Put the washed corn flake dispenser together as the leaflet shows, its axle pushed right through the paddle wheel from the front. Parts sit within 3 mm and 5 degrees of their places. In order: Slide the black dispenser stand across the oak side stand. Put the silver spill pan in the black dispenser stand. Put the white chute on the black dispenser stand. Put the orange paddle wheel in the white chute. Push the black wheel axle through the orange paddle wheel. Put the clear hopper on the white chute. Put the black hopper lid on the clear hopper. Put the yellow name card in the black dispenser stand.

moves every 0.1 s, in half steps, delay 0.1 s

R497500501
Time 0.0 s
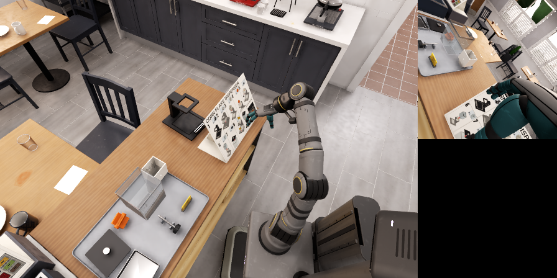C555 R558684398500600500402500520081t513490603i520589604m505590605e586669324

hold
Ri501500500
Rm501500500
Ri502500500m502500500
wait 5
B500497499
B499490495
B497481490
B495471485
B493461481
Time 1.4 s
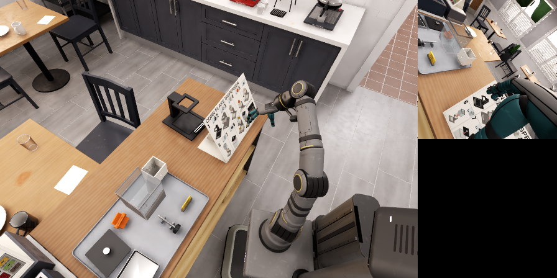C555 R562684403500600500403500522081t513490603i520589604m505590605e589669331

B492453476
B491447473
B490441470
B489436468
B488433466
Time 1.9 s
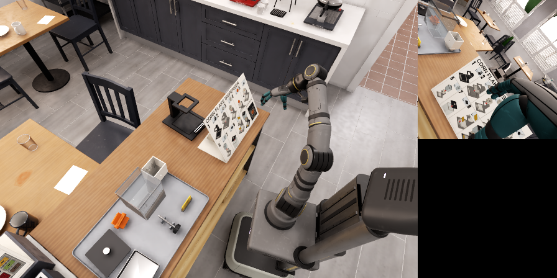C555 R583684432500600500405500532081t513490603i520589604m505590605e603669359

B488431465
B488431465
B488433466
B489436467
B490440469
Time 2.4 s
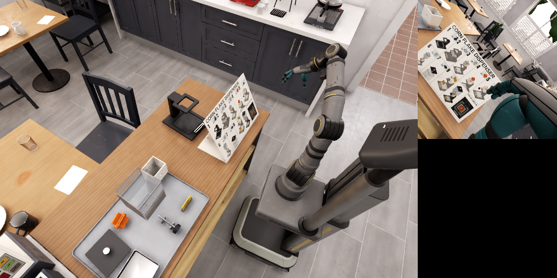C555 R614685466500600500410500544081t513490603i520589604m505590605e625669391

B491446473
B492453476
B493461480
B495470485
B497480490
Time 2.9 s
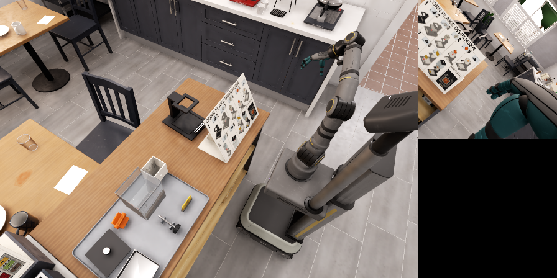C555 R639685488500600500414500552081t513490603i520589604m505590605e641669410

R495498497 B499489494
B500493498
B500488500
B500476501
B501462501
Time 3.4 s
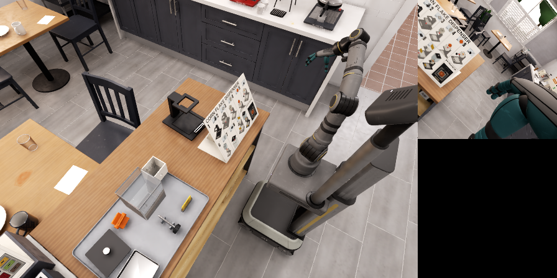C555 R644684493500600501415500553081t513490603i520589604m505590605e645669417

B502452500
B502444500
B502438501
B502435501
B502436500
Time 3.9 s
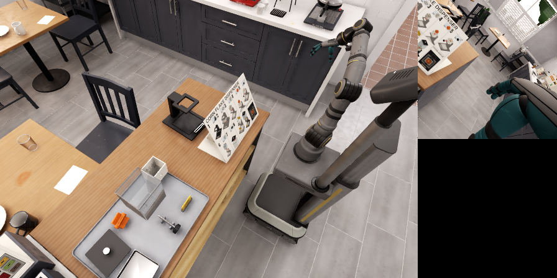C555 R658684518500600500415500553081t513490603i520589604m505590605e660669443

B502438500
B502443501
B501451501
B501462500
B501473500
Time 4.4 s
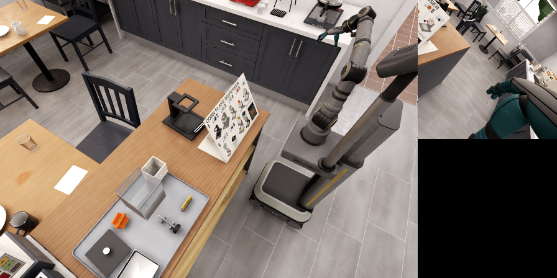C555 R673685545500600500415500552081t513490603i520589604m505590605e674669467

B501486500
B500495502
B500496507
B500493514
B500488520
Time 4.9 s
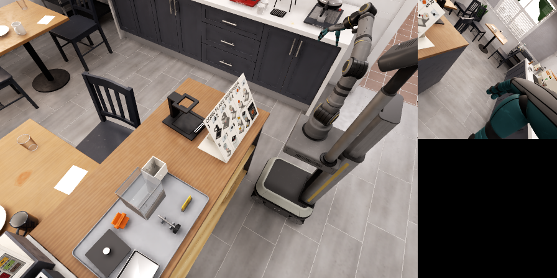C555 R675684549500600500414500551081t513490603i520589604m505590605e676669472

B500484527
B501480534
B501476540
B501472546
B501469552
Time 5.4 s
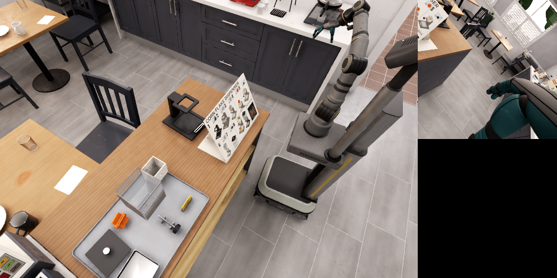C555 R667684557500600500409500541081t513490603i520589604m505590605e679669481

B502466557
B502463562
B502460567
B503458571
B503456575
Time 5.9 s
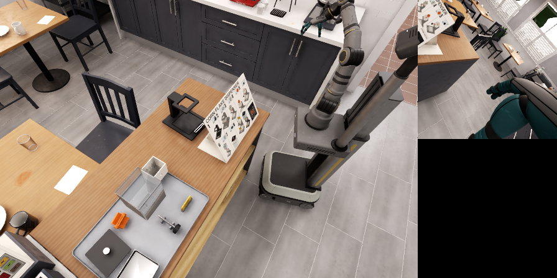C555 R651684570500600500402500519081t513490603i520589604m505590605e679669499

B503453578
B504452581
B504451583
B504450585
B504449586
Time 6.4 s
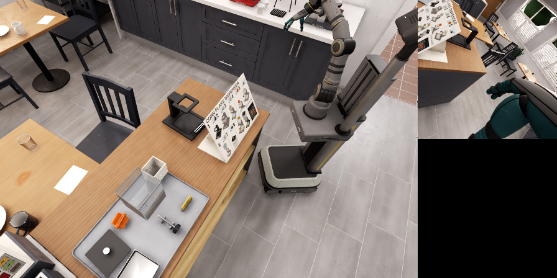C555 R626684580500600500401500489081t513490603i520589604m505590605e674669520

B504448586
B504448586
B504449586
B504450585
B504451583
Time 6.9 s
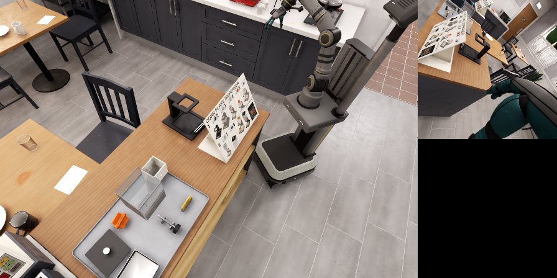C555 R598684582500600500409500458081t513490603i520589604m505590605e662669541

B503452580
B503454577
B503456574
B503458571
B503460567
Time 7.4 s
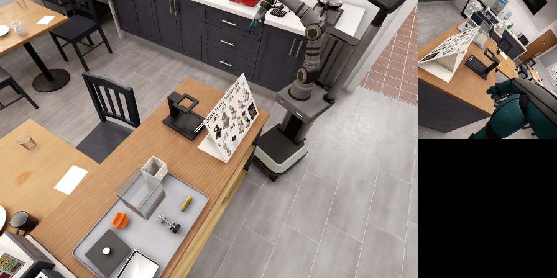C555 R573684576500600500425500434081t513490603i520589604m505590605e646669555

B502463562
B502467556
B501470551
B501473546
B501476540
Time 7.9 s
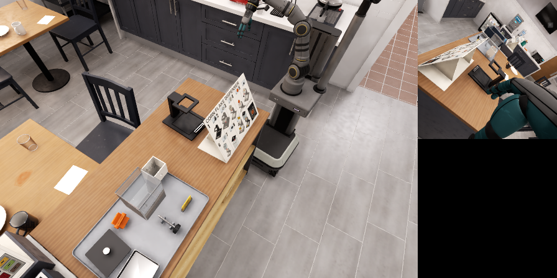C555 R556684567500600500441500419081t513490603i520589604m505590605e633669561

B501480533
B500485526
B500489519
B500492513
hold
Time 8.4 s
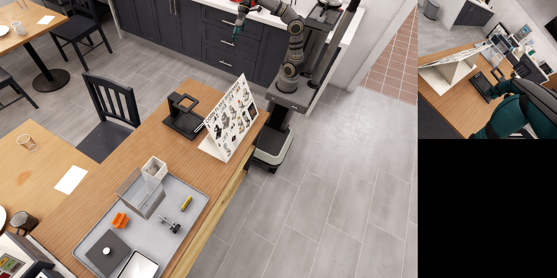C555 R548684562500600500449500414081t513490603i520589604m505590605e627669564

B501494501
B502485500
B503471500
B504459500
B505449501
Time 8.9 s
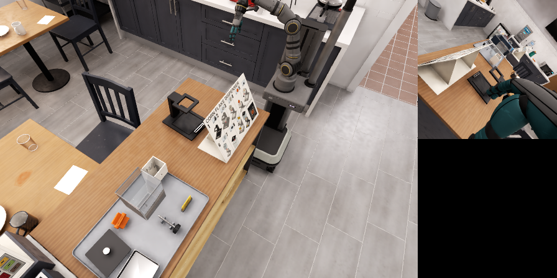C555 R541684564500600500450500414081t513490603i520589604m505590605e616669568

B506442501
B506437501
B506436501
B506438501
B506443500
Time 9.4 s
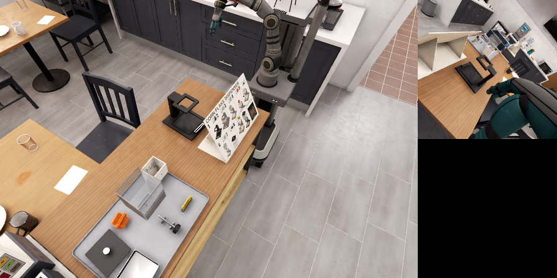C555 R511684578500600500450500413081t513490603i520589604m505590605e587669582

B505451500
B504461501
B502473501
B501486500
hold
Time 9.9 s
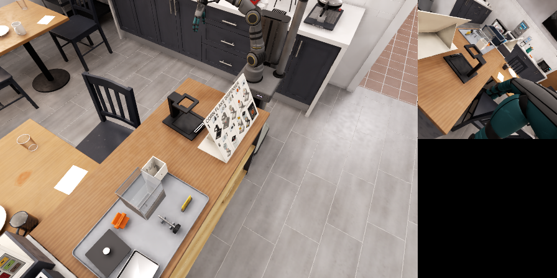C555 R491685586500600500450500413081t513490603i520589604m505590605e570669589

hold
hold
hold
hold
hold
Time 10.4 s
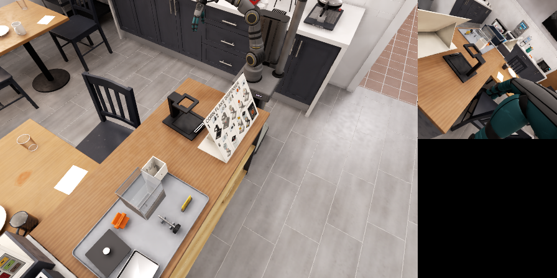C555 R491684586500600500450500413081t513490603i520589604m505590605e570669589

R512514474
R525530447
R540548418
R546562401
R546572394
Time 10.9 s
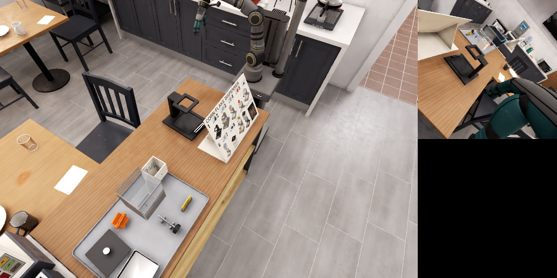C555 R496690577500600500450500413081t513490603i520589604m505590605e579667578

R544578393500502500500
R540582392
R537586393e559516436
R533588392e552518446
R530588393500502500500e546518456
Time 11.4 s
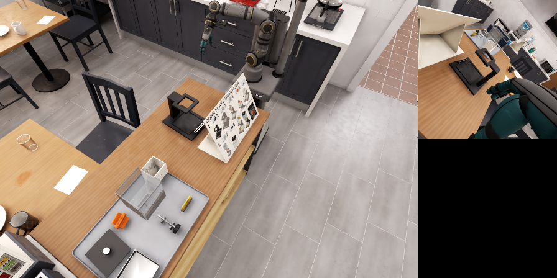C555 R505707554500600500450500414081t513490603i520589604m505590605e593670563

R527588393e540516469
R524590394500502500500e530514477
R520590393500502500500e520510484
R517590391500504500500e506504492
R511588390e491500496
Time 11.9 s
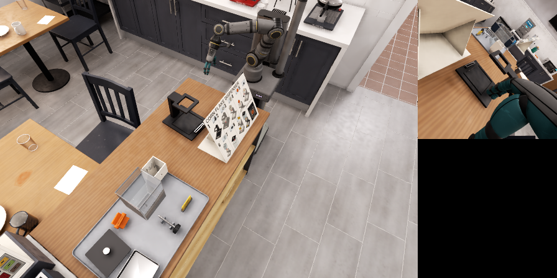C555 R510727531500600500448500414081t513490603i520589604m505590605e599672558

R507588387500504500500e474494500
R503586387e454492501
R499582385497504501500e443494491
R492576382e444508461
R487570379496504502500
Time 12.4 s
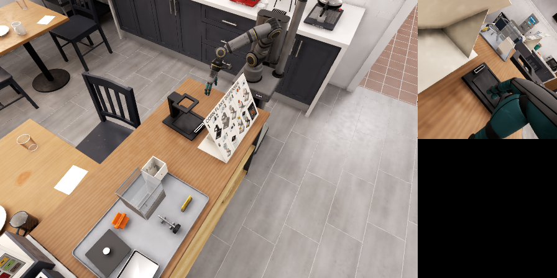C555 R511746507500600501446501416081t513490603i520589604m505590605e590672556

R479568376499504502500
R470566375499504502500
R461558374498504499500
R452548373497504501500
R441532375496506499500
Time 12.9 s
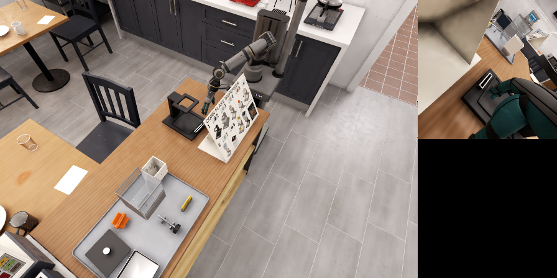C555 R505759481500600501443501418081t513490603i520589604m505590605e583686533

R435520381
R436506400497504501500e443592445
R446498422e449580461
R467498452
R496502495501500498500
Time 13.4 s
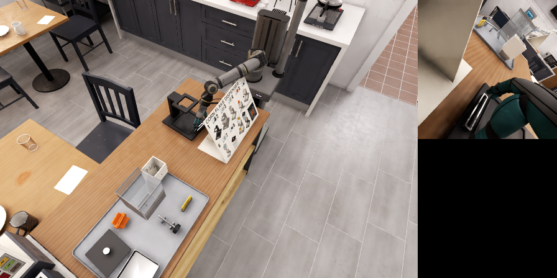C555 R495762462498600500440499420081t513490603i520589604m505590605e576700523

hold
hold
hold
hold
R499502497500500500500
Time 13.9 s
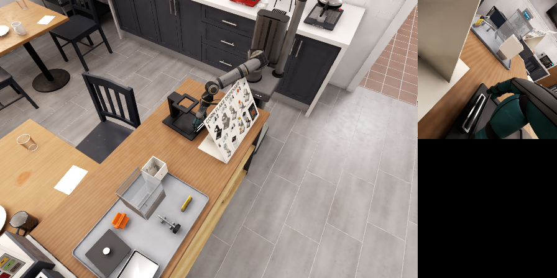C555 R495762462496600499439497421081t513490603i520589604m505590605e576700523

Re497492505
Re500500500
hold
Re493498503
Re481482514
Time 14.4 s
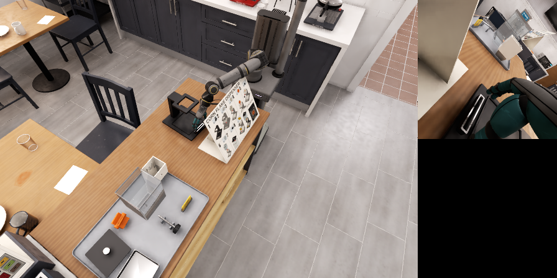C555 R494762462495600499439496421081t513490603i520589604m505590605e576699523

Re473470523
Re470466528
R500496500e466466530
Re470472528
hold
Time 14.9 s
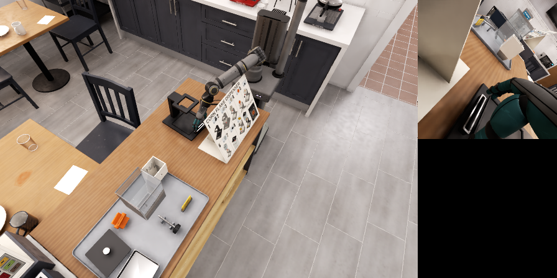C555 R495762462496600499439497421081t513490603i520589604m505590605e570693529

hold
hold
hold
R512498522
R524498544e529472517
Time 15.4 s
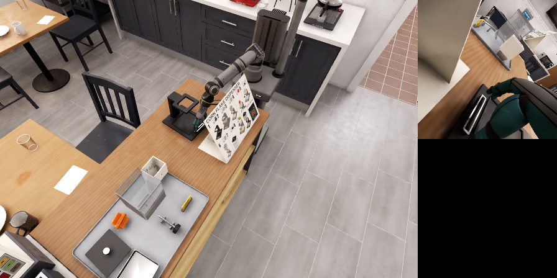C555 R495762462496600499439497421081t513490603i520589604m505590605e570691531

R533496563e544462524
R536494569e550462526
R534484572e548462532
R530474578e548462536
R521456581e544460546
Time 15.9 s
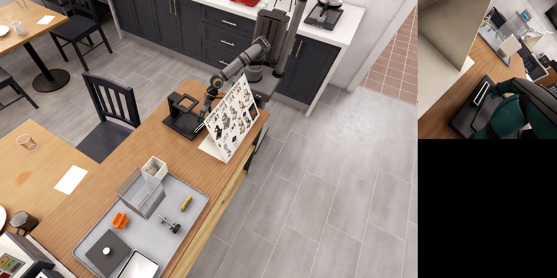C555 R503760476496600499439496421081t513490603i520589604m505590605e580683537

R514438581e536458555
R505418575
R499402564
R494388546
R488380528
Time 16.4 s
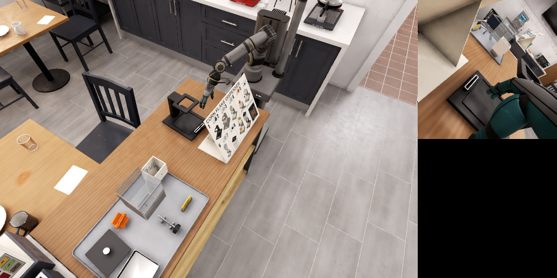C555 R504742491496600498439496421081t513490603i520589604m505590605e586674550

R486374517
R485378512
R487396508
R491420506
R493450503
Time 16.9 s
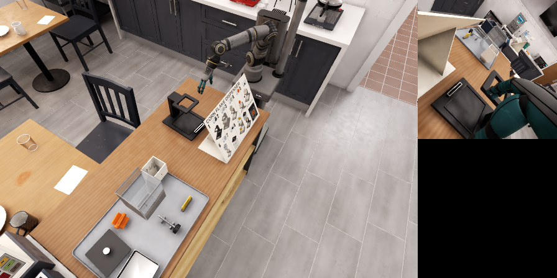C555 R502719494496600499439497421081t513490603i520589604m505590605e587673553

hold
hold
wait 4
R497500501
R496500499
hold
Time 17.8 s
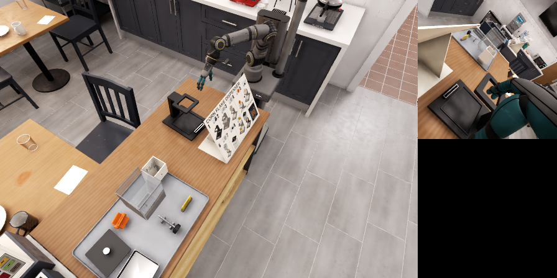C555 R502716494496600499439497421081t513490603i520589604m505590605e587673552

hold
hold
B500499500
B499491500
B497477500
B496461500
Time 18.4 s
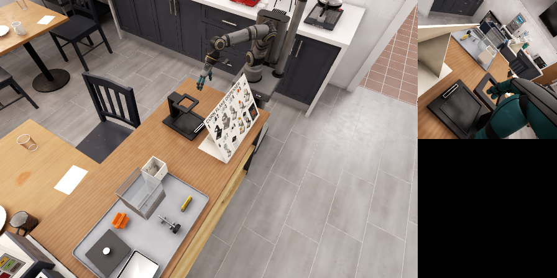C555 R500716495496600499439497421081t513490603i520589604m505590605e583673555

B494450500
B494446500
B494448500
B495455500
B496468500
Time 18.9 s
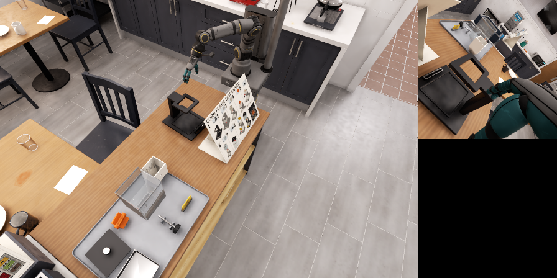C555 R478716511496600499439497421081t513490603i520589604m505590605e562673571

B498484500
hold
hold
hold
hold
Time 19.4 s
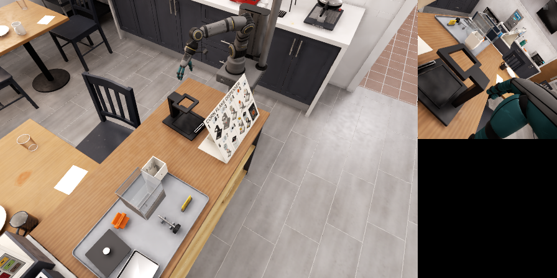C555 R473716514496600499439497421081t513490603i520589604m505590605e558673573

hold
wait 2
R500498500
R501494498
R507484497499498502500
R512474493498498503500
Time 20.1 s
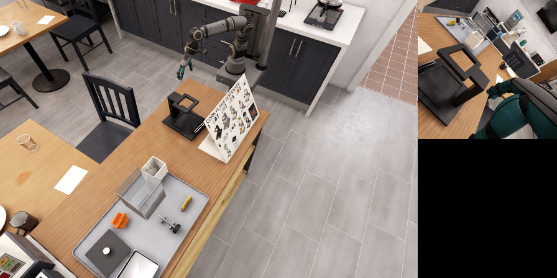C555 R474715514496600499439497421081t513490603i520589604m505590605e559673573

R519464493495498504500
R523456491494498506500e514490526
R527450492494496506500e512488532
R530444491492496504500e511488538
R532440492491496503500e510488540
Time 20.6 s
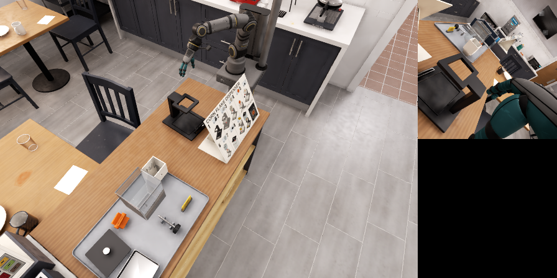C555 R478707513492600495441492420081t513490603i520589604m505590605e561671579

R530438494491498503500e505488544
R529440495489498502500e501488546
R526446498490498501500e494488546
R523454498489498498500e485490545
R517464497492500494500e477492542
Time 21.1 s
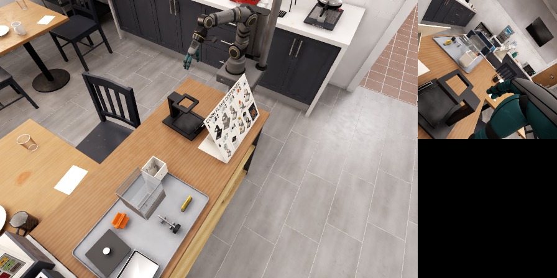C555 R485694511490599488443484419081t513490603i520589604m505590605e562668588

R512476493493500493500e470494535
R505486489496500492500e462494528
R502500482499500490500e459496519
R499514476502502489500e456500509
R499526468504502491500
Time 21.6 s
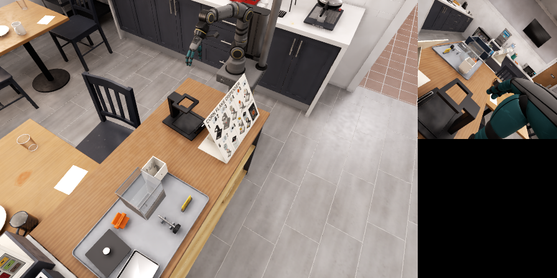C555 R487690509496599484442484420081t513490603i520589604m505590605e554667594

R501538462507502493500
R501544458511502495500e463506480
R506550454512502496500e469508470
R512556448516502498500e476510460
R517560444518502502500e481512456
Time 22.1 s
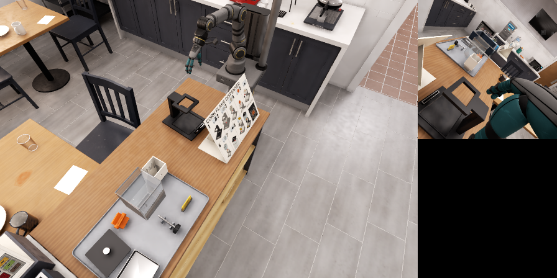C555 R488699501501600490440492420081t513490603i520589604m505590605e546669590

R520556448516502505500e488512456
R522550452514500507500e497510457
R524546456513500509500e503510459
R526540457514498512500e505510460
R525534462511500512500e509510465
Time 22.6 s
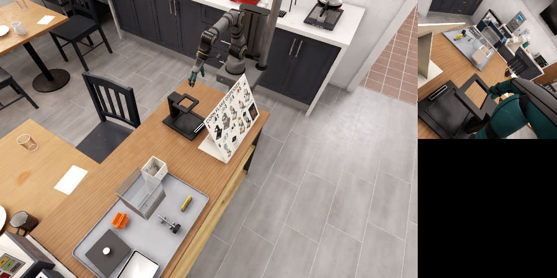C555 R492710491497600502439500421081t513490603i520589604m505590605e544671580

R522528467509500511500e510510471
R519522474508500510500e511508476
R516516479506498509500e510506481
R513510484
R507506490502498504500
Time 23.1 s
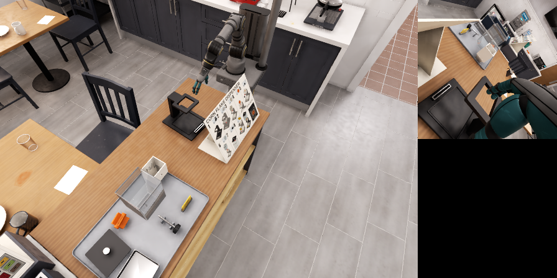C555 R496716485489599509440500420081t513490603i520589604m505590605e546673575

hold
hold
hold
R503514524
R507532548
